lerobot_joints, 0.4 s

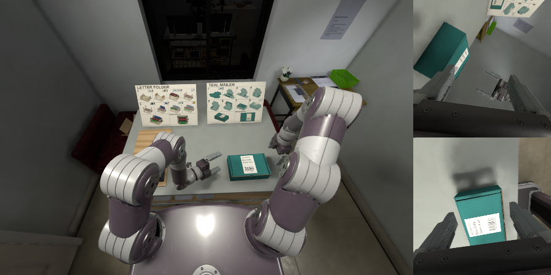R joints 28 35 13 103 -2 30 -118, 408 -375 186, -2 -1 -100, -100 -3 2, 94. L joints -20 36 70 82 -37 -86 -78, 393 -78 153, 52 -84 -19, 34 0 94, 94. Torso joints 846. Base. Camera 17 -4 865, 60 -2 -80, -4 -100 0
{"right_j1.pos": 27.6, "right_j2.pos": 35.1, "right_j3.pos": 13.1, "right_j4.pos": 102.6, "right_j5.pos": -2.1, "right_j6.pos": 30.0, "right_j7.pos": -117.7, "right_grip.pos": 100, "left_j1.pos": -20.2, "left_j2.pos": 36.4, "left_j3.pos": 70.4, "left_j4.pos": 81.8, "left_j5.pos": -37.4, "left_j6.pos": -86.1, "left_j7.pos": -78.5, "left_grip.pos": 100, "t1.pos": 846.5, "forward.pos": 0.0, "left.pos": 0.0, "turn_left.pos": 0.0}

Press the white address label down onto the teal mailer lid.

{"done": true}
